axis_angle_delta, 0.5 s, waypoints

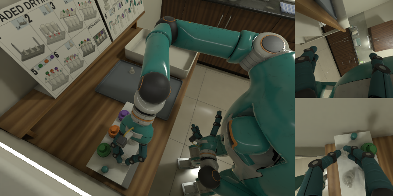R 513 20 185, 36 43 -83, 82 -57 5, 10, tips 0 -15 145, 12 7 146, -12 17 146. L 159 -140 45, -31 -94 -12, -40 1 92, 126, tips 0 75 145, 12 -74 147, -12 -74 147. Base. Camera 472 116 630, -8 -56 -82, -100 8 4

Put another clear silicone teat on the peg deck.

right position: 0.0 0.0 -0.6; gripper: 1.7; thumb: 0.0 -0.4 0.0; index: 0.0 0.4 0.0; middle: 0.0 0.4 0.0
left position: 0.0 0.0 0.0
base: 0.0 0.0 0.0
